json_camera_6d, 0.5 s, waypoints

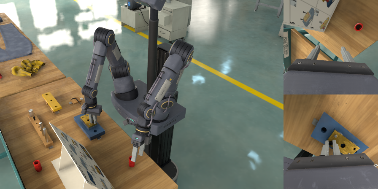R -296 164 1513, -2 81 58, -98 -14 16, 12. L -20 288 1158, -18 96 21, 40 -12 91, 70. Base. Camera 1087, 2 -81 -58
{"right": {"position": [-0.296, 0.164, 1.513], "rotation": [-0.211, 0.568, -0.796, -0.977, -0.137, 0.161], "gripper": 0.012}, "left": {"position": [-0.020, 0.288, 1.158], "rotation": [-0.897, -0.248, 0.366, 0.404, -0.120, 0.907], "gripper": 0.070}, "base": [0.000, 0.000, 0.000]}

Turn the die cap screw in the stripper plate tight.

{"right": {"position": [-0.296, 0.165, 1.513], "rotation": [-0.209, 0.568, -0.796, -0.978, -0.135, 0.160], "gripper": 0.027}, "left": {"position": [-0.020, 0.288, 1.158], "rotation": [-0.897, -0.248, 0.367, 0.404, -0.119, 0.907], "gripper": 0.070}, "base": [0.000, 0.000, 0.000]}
